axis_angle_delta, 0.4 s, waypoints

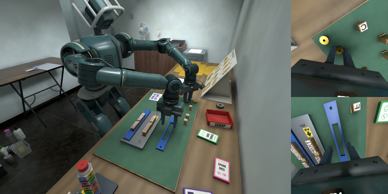R 560 -216 67, 0 0 -100, 100 0 0, 46. L 591 87 30, 1 0 -100, -68 -73 -1, 24. Base. Camera 686 -713 511, -38 77 -51, 90 43 -2

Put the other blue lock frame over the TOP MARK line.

right position: 0.0 -0.1 -3.7
left position: 0.0 0.0 0.0; gripper: 0.0
base: 0.0 0.0 0.0
